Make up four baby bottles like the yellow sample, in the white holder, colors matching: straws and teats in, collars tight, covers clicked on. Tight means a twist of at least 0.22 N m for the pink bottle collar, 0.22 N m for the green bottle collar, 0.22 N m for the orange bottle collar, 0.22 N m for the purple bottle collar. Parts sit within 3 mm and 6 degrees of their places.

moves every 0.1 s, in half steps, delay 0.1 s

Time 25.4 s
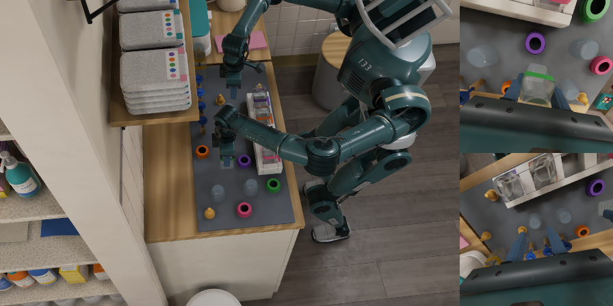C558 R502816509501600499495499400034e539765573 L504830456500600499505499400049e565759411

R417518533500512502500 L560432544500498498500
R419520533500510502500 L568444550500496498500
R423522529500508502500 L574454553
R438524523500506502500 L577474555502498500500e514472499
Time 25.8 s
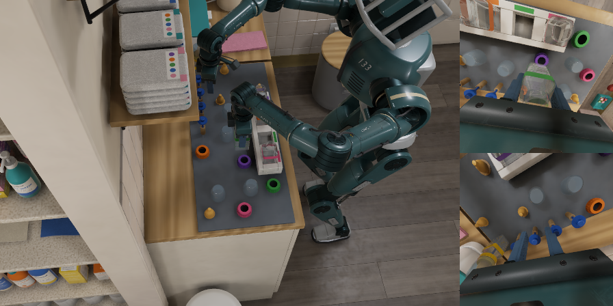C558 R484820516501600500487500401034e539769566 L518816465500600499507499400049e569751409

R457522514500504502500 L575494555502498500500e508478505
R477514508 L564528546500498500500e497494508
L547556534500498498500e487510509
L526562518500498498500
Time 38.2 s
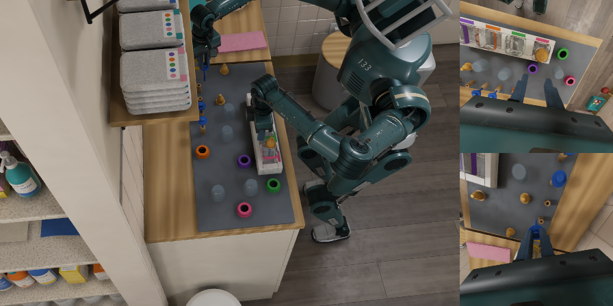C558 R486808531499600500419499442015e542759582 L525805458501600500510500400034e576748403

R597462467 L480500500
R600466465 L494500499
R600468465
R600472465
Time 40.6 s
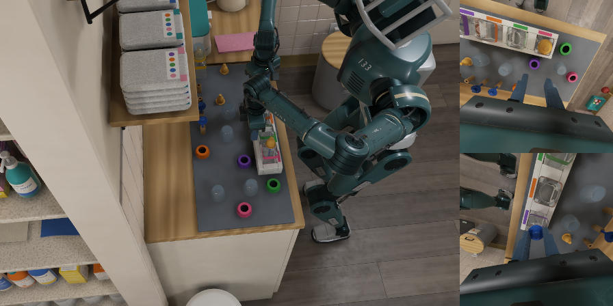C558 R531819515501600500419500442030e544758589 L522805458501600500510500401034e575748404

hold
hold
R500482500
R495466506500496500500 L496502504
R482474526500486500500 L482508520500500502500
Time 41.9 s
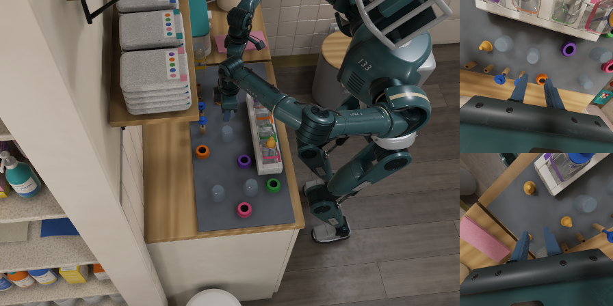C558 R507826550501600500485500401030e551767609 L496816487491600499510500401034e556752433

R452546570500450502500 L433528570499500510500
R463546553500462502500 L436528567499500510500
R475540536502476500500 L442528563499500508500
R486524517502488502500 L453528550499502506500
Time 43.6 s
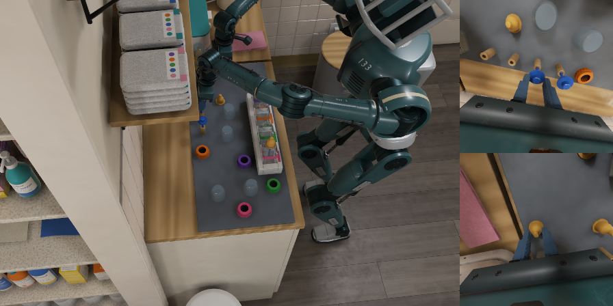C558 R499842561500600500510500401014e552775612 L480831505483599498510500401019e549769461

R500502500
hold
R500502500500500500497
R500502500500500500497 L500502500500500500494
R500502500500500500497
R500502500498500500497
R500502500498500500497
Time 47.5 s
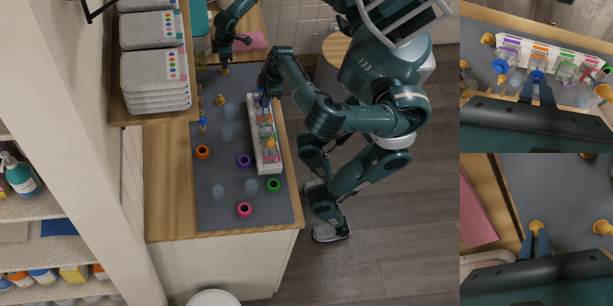C558 R499842561500600500511500401009e552776613 L533818497483599498510500400014e562743428

R500502500500502500497
R500502500500500500497
R500502500500500500497
R500502500500500500497
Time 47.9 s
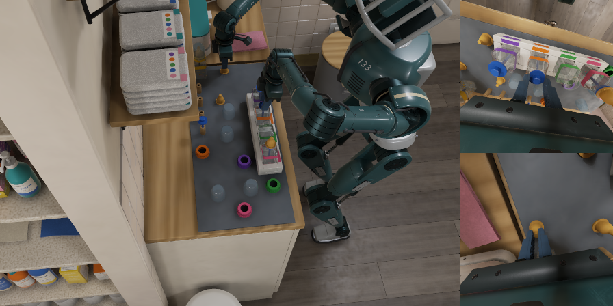C558 R499842561500600500510500400009e552776612 L533819497483599498510500400030e562743428

R500502500500500500497 L498500500
R500502500500500500497
R500502500500500500497
R500502500498500500497
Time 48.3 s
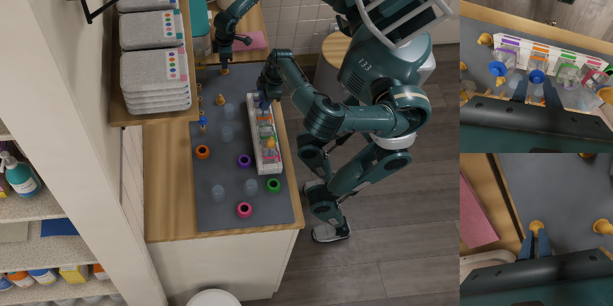C558 R499843560500600501510501400009e552776612 L533819497483599498510500400030e562743428

R500502500498500500497
R500502500500500500497 L500498500
R500502500500498500497 L500486500
R500502500500498500497 L496472500
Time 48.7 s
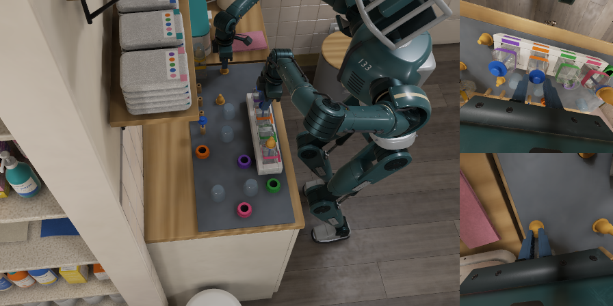C558 R499842561500600500510500401009e552776613 L533818497483599498510500400030e563742428

R500502500500500500497 L476476498
R500498498500500500497 L450488494502500498504
R505474492500500498497 L425500487500500496500
R512444483500500500497e500472498 L409506486500500496500
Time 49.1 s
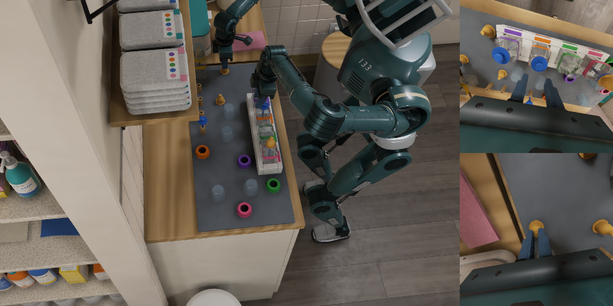C558 R500841560500600500510500401009e552775612 L523815496485599499510500400034e561745428

R525430462500500500497e499464494 L405512485500500496500
R539430445e495460486 L405516485500500496500
R546432434500500500497e492466479 L403518485500500496500
R546434432e490468475 L405520485500500496500
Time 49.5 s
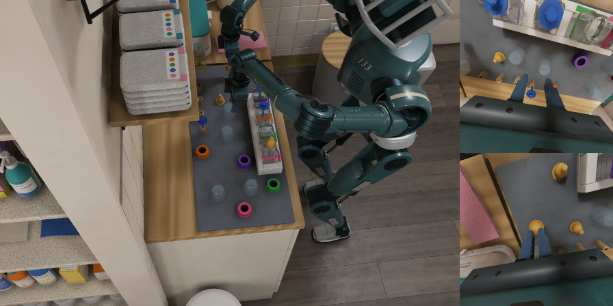C558 R507825549500600500510500401009e551767610 L502818492489599499510500401034e556752434

R548438430 L409520488500500496500
R551442428 L415522488500502496500
R553446424 L431524490
R553450424 L450522494500500500500
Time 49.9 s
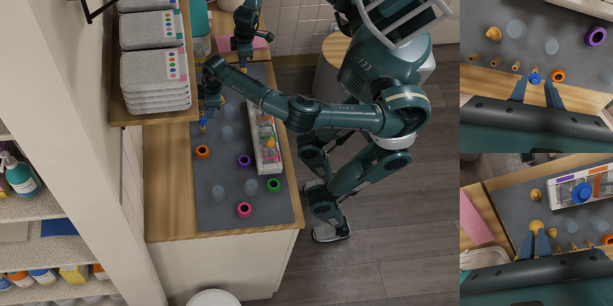C558 R518813534500600500510500401009e548760602 L485823490492600500509500400034e551762446

R551454426 L472512498
R550462430
R541480441e492476457
R530498456
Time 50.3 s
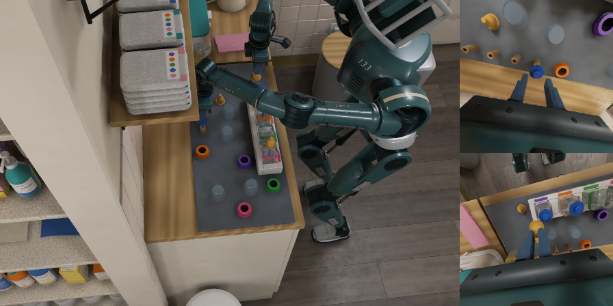C558 R528805519499600500510500401009e546754591 L482824490492600500510500400034e550765450

R516504477498500498497
R505502492498500498497
R500500500500500500497
R500500500500500500497
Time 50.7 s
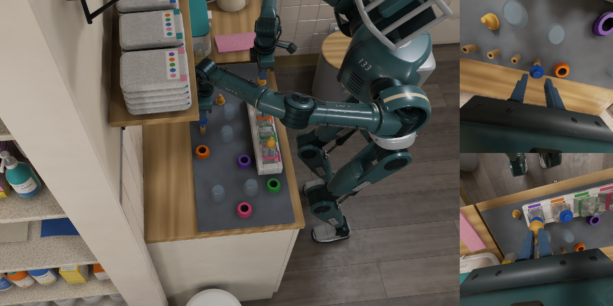C558 R531805516500600500510500401009e545754589 L481824490492600500510500400034e550765450

R500500500500500500497
R498500500500500500497
R498500500500500500497
R500500500500500500497
R500500500500500500497
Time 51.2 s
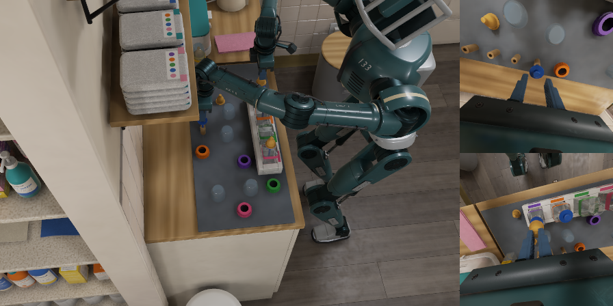C558 R531805516500600500510500401009e545754589 L481824490492600500510500400034e550765450

R500502500500500500497 L500504500
R500514500500500500497 L502520500e498500502
R500526500500500500497 L502534500
R500526502500500502497 L500530500
R500522500500500502497 L500522500498500500475
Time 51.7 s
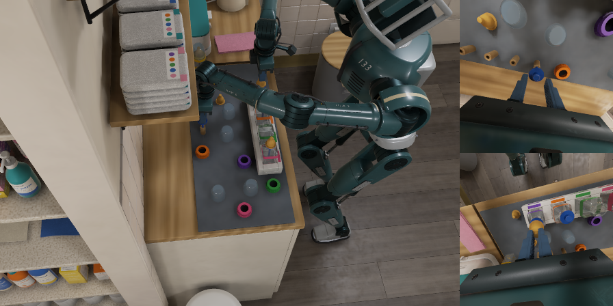C558 R530809516500600500510500401009e544756589 L482829490492600500510500400034e550766449

R500516500500500500497 L500512500
R500510500500500498518 L500506502500500500500
hold
hold
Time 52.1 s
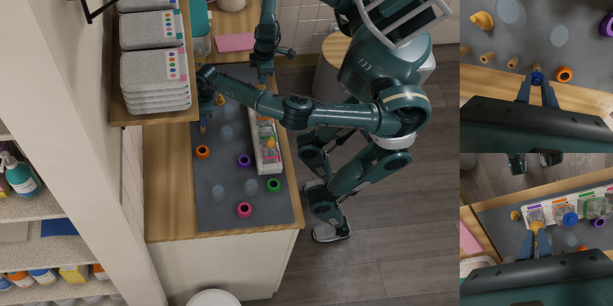C558 R530812516500600500510500401016e544757589 L482831490492600499510500400015e549767450

hold
hold
L500500498500500500494
hold
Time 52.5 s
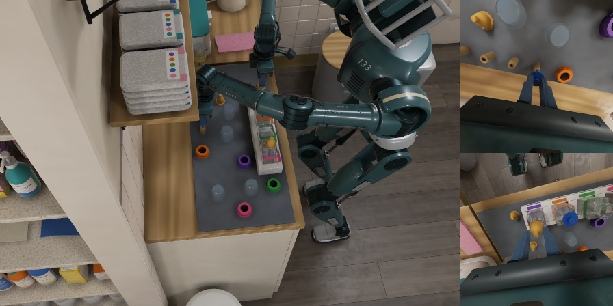C558 R530812516500600500510500401027e544757589 L482831490492600499510500400015e549767450

L500500500
hold
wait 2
R500482500500500500503
R502464504500504500500 L500496500
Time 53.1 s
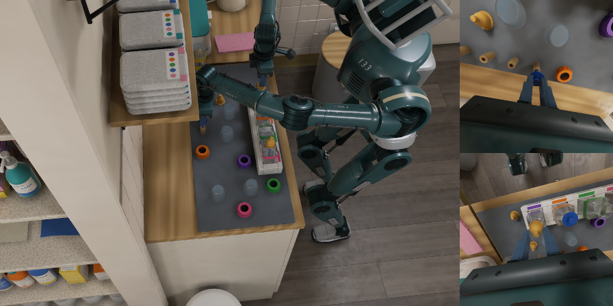C558 R530809516500600500510500401030e544756589 L482831490492600499510500400015e549767450

R502460522500514500500 L500478500
R502472542500524498500 L500456500
R503506560499538494500 L500438500
R504544571499550492500 L504430498
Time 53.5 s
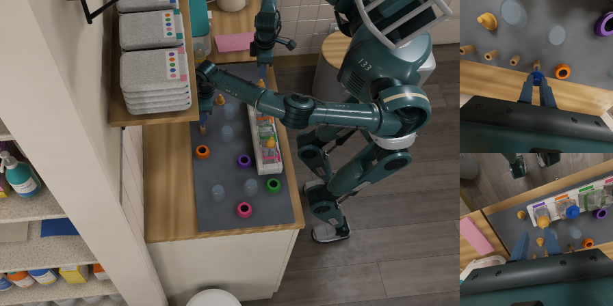C558 R531806524502600499492499400030e547755597 L482823489492600499510500400015e550763450

R502572562499556492500e521530562 L529434495
R502584546499558492500e516532548 L555438489
R503588530499554494500e509538535 L578446481e531440422
R502586518498546496500e506540525 L590456480e537446421
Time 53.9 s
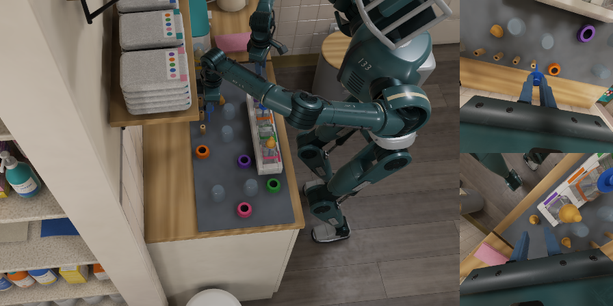C558 R531823535507600496452500412030e551762608 L492810487491600499510500400015e555752439

R501574510498534496500e501532514 L596464480e541454425
R500554504498522498500 L598466479e542462430
R500530502498512500500 L600468477e546466434
L600472479e546474440
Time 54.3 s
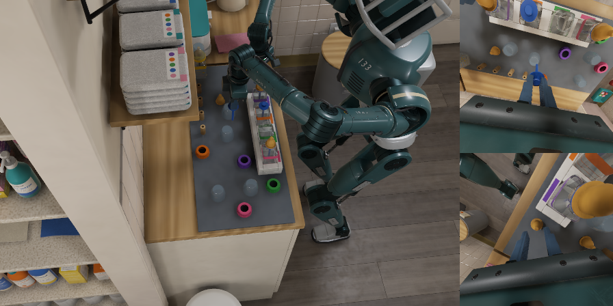C558 R532835536508599493437500423030e551768610 L512802482491600499510500400015e564743423

L596478480e545478446
L590482480e542482452
L576490483e536488461
L557498487
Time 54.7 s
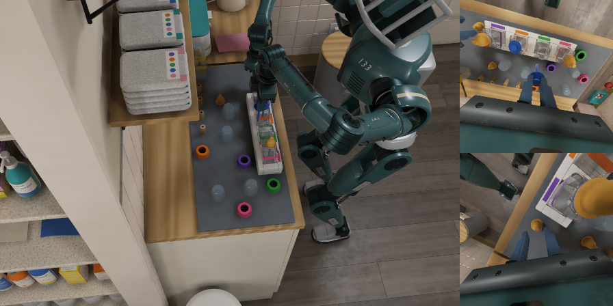C558 R532835536508599493437499423030e551768610 L531797478491600499510500400015e573739413

L533502495
L510502499
hold
hold
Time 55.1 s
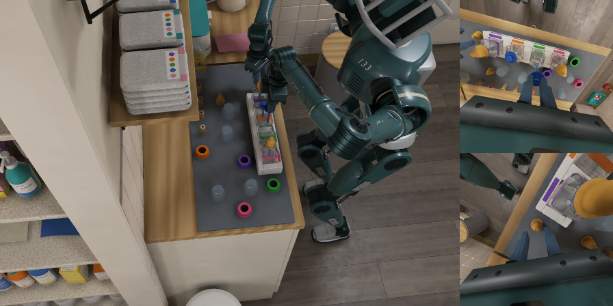C558 R532835536508599493437499423030e551768610 L535798477492600499510499400015e575739411

R500518498500500498500 L500526500
R500536498 L500554500
R500536500 L498574498
R500524500500500500476 L500580500e484526499
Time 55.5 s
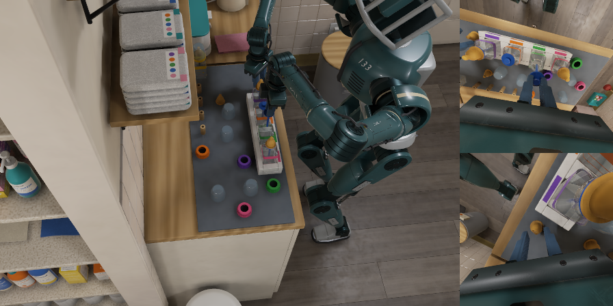C558 R532841536509599493437500423030e550771609 L535808477492600499510499400015e573743410

R500512500 L502568500e488520501
R500506500 L500550500
L500530500
L500514500500500500516
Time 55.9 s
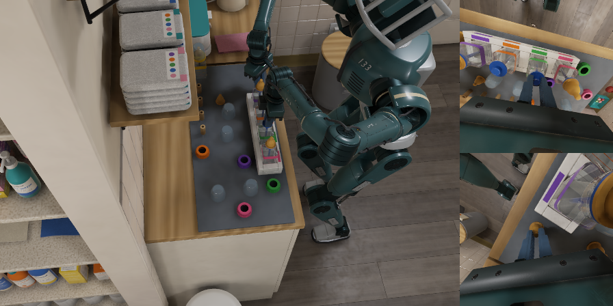C558 R532842536508599493437500423010e550772609 L535819477492600499510500400015e570747410

L500506500
R500500500500500500497
R500500500500500500497
R500500500500500500497
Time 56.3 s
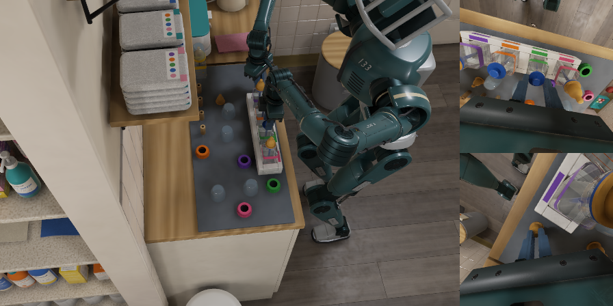C558 R532842536508599493437500423009e550772609 L535820477492600499510500400031e570747410

R500500500500500500497
R500500500500500500497
R500500500500500500497
R500500500500500500497
R500500500500500500497
R500500500500500500497
R500500500500500500497
R500500500500500500497
R500500500500500500497
R500496500500500500497 L500498500500500500534
R500470500 L500482500
R500438498 L500464498
R501412494500500500497 L497450486500496498500
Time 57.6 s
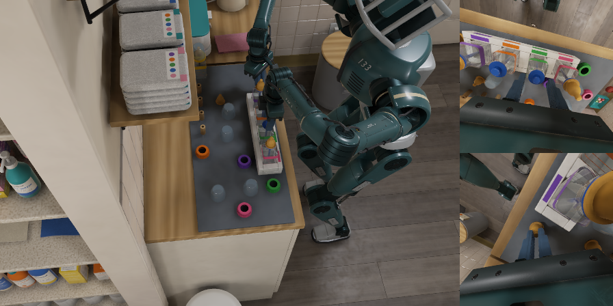C558 R532836536508599493437500423009e551769610 L535816477492600499510499400053e571746410

R501400488e503450488 L495446467500494498500
R500394478 L489452443500490496500
R501396470 L483460420502488496500
R500402460 L482472408503486494500e544508454
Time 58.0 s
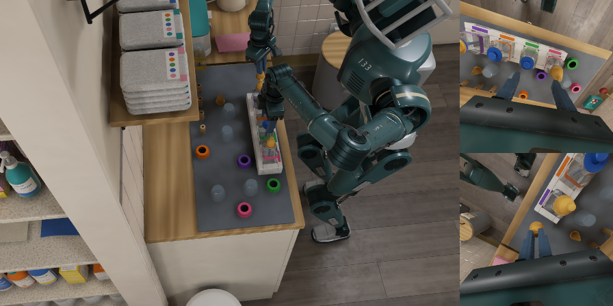C558 R532814532508599493437500423009e551759606 L533806466494600499517500401065e578746403

R501408448 L481480402501484494500e542510460
R502420434 L481488402499484494500e535516463
R501432422 L481496402500484496500e533518467
R502456410500500500497 L480502406500486496500
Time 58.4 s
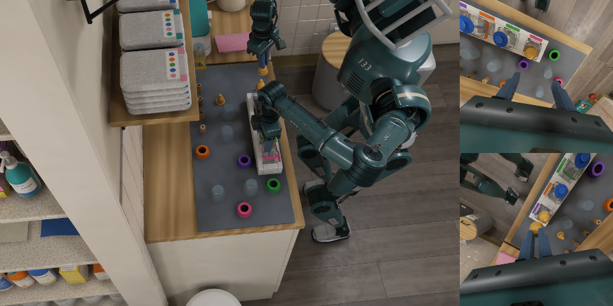C558 R532796518509599493437500423009e548749593 L528803445499600499528500404065e586749394

R503482402 L482504412500488496500
R502520408500500500497e483496416 L486510430500492498500
R501550424500500500497 L489514449498494498500
R500560456498500500497 L494510475
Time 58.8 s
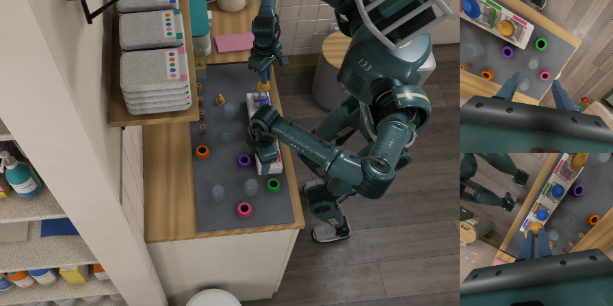C558 R533798498509599494437501422009e544748575 L525804429501600500535499406065e590752390

R500554480 L499504494
R500532496
R500512500
R500502500
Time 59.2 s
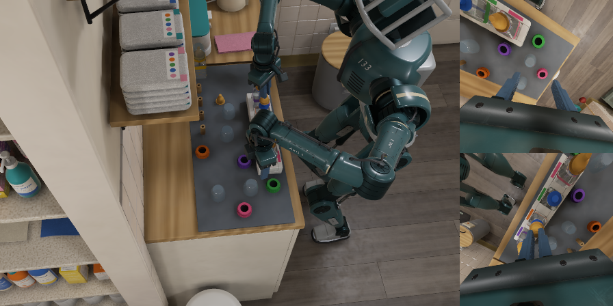C558 R533805496509599493437500423009e543752573 L525805428501600499535499406065e590753390

hold
hold
hold
R500512502502500502500
R500524504
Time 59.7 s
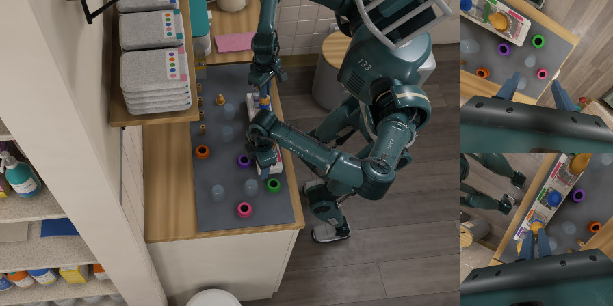C558 R533806496508599493437500423009e543752573 L525805428501600499535499406065e590753390

R500526502
R498520500
R500514500
R500510500500500500519
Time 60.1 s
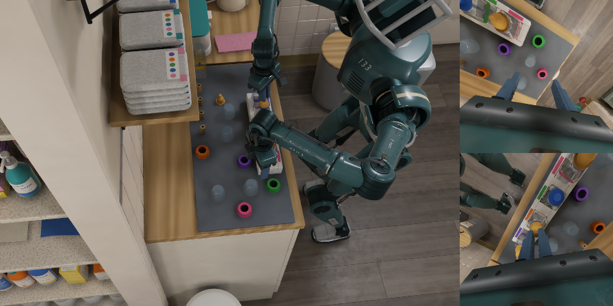C558 R532811496508599494437500422009e542754573 L525805428501600499535499406065e590753390

hold
hold
hold
hold
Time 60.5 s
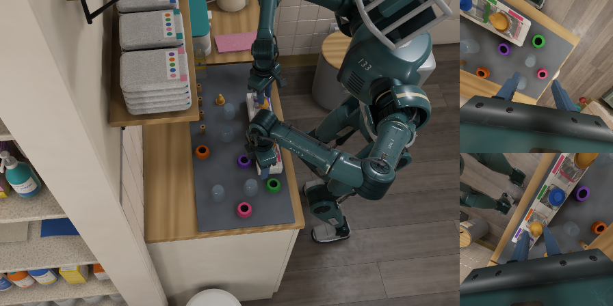C558 R532812496508599494437500423028e542754573 L525805428501600499535499406065e590753390

hold
R502482500 L493522489500480500500
R498466504500498500500 L484546478500456500500
R478474516500492502500 L481564470500434500500
R457496530502486502500 L479572468500416500500e494518497
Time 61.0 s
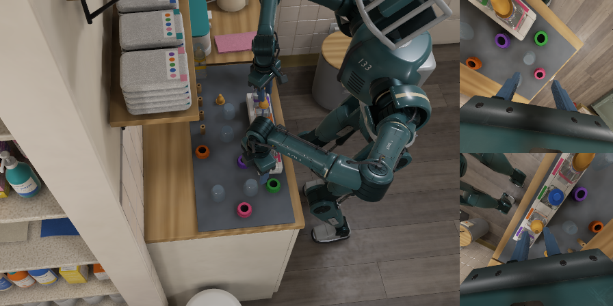C558 R531807498508600494439500421028e543753574 L523813424501600499560499420065e589756390

R440520543502480502500 L479574466500408502500e492516499
R431538550504476504500 L479570468500408502500e492516499
R429552554503472506500 L481570468500410500500e488520501
R431556552503468506500 L482568472500420500500
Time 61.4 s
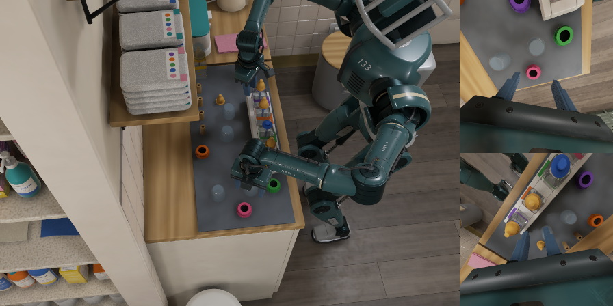C558 R517814508506600497454500411028e541758579 L518829417501600500597499476065e587759390

R431558550503468506500 L486560479500440500500
R431556548501470506500 L489544485500460502500e490528499
R436558546501472506500 L495524491500478502500e498522496
R444556543501476506500
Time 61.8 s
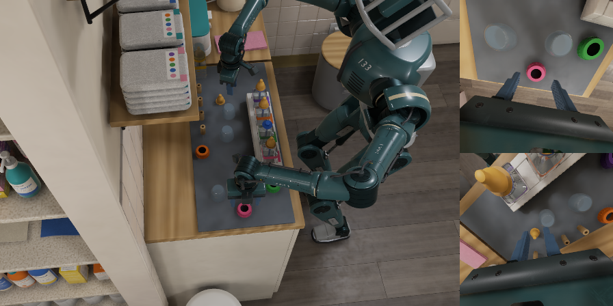C558 R502827519502600500475500403028e540766582 L516839414501600500600499510065e585765390

R457548532502482504500
R468540523502488504500
R483522511
hold
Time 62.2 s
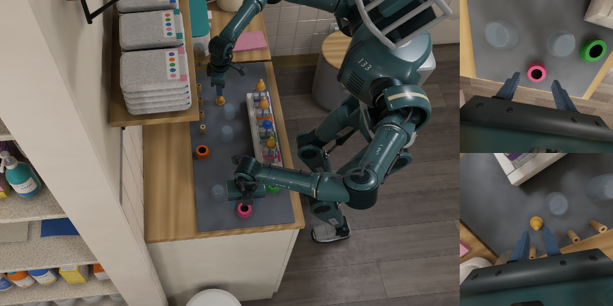C558 R495835524500600501484501401028e540771583 L516839414501600500600499510065e585765389

R500500500500500500500
hold
hold
R502518498498500500500 L500526500
R504536496 L502552500498500500500
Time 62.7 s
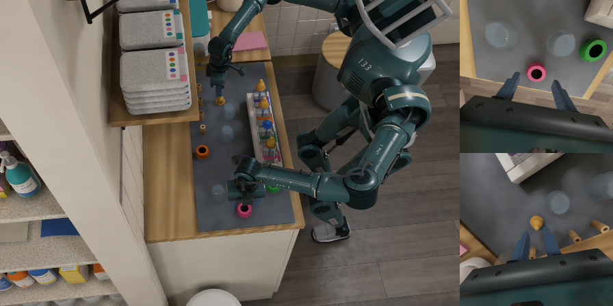C558 R495835524500600501484501401028e540771583 L516839414500600500600500510065e585766390

R502536498 L502556500
R500524500500500500478 L500542502500500500474
R500512500 L500524500
R500508500e500496498 L500510500
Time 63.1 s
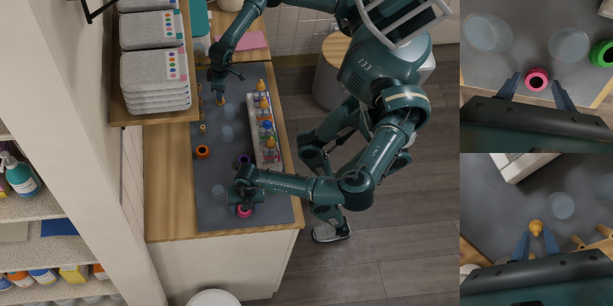C558 R496842524500600500484500401020e540774583 L516850414501600500600499510060e583769390

hold
R500502500 L500502500
hold
R500502500500500500497
R500502500500500500497
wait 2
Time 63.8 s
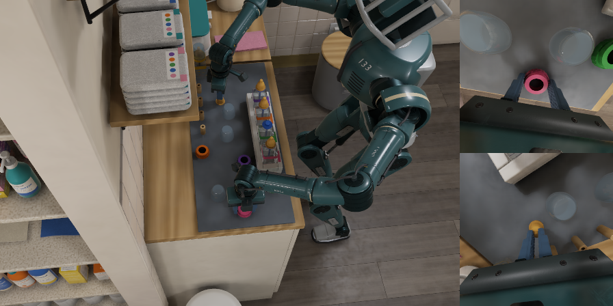C558 R496842524500600500484500401009e540773583 L516850414501600500600499510047e583769390

R502472498
R505438494
R514414483
R525410470
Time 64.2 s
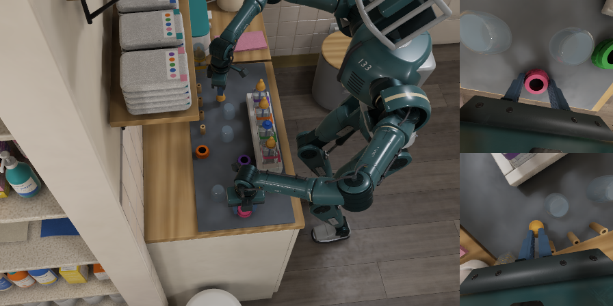C558 R497831522499600499484499401009e540768583 L516850414501600500600499510047e583769390

R536414455
R545422444
R552434436
R556444433
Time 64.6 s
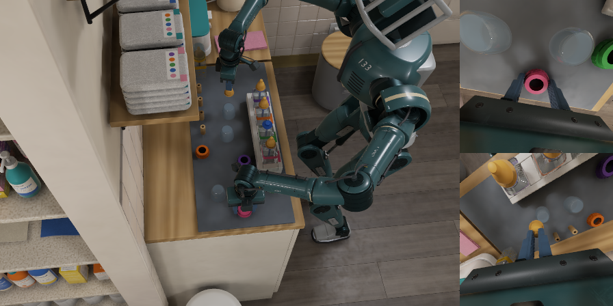C558 R506814511499600500484500401009e541759577 L516850414501600500600499510047e583769390

R561452427
R563460425e507468446
R565468422
R565474422
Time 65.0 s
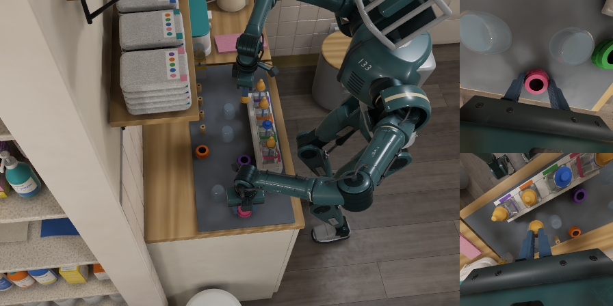C558 R520805494499600500484500401009e542753566 L516850414501600500600499510047e583769390

R563482423
R561492427
R547506442
R532516459
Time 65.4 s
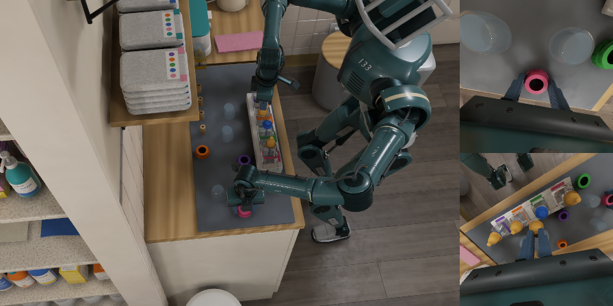C558 R533803479500600500484500401009e545751553 L516850414501600500600499510047e583769390

R516514479
R505506494
hold
hold
R498514500
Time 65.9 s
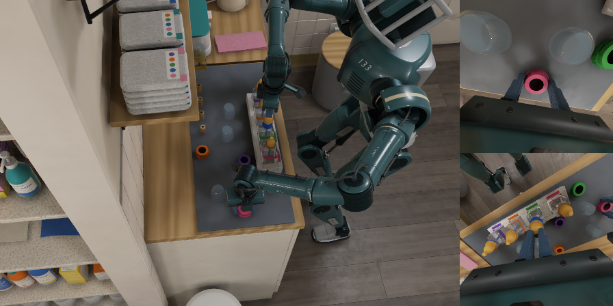C558 R535805477500600499484499401009e545752551 L516850414501600500600499510047e583769390

R498528500502500500500
R498530500
R500522500
R500514500
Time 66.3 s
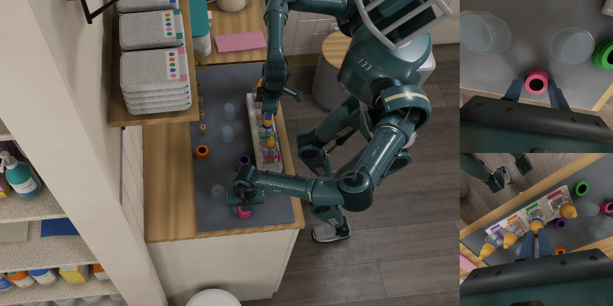C558 R534810477500600500484500401009e544754551 L516850414501600500600499510047e583769390

R498508500500500500518
R500504500
R500502500
hold
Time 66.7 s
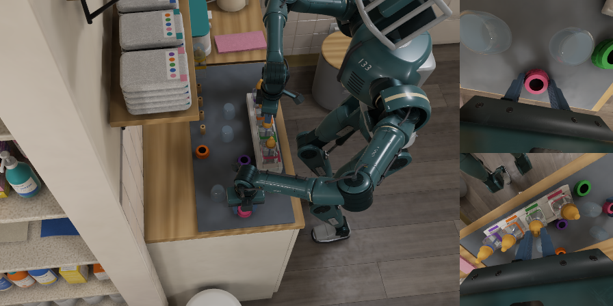C558 R535812477500600500484500401027e544755551 L516850414501600500600499510047e583769390

hold
hold
R500482500500500500538 L500470502
R496466504 L503436508500498500500e508470499
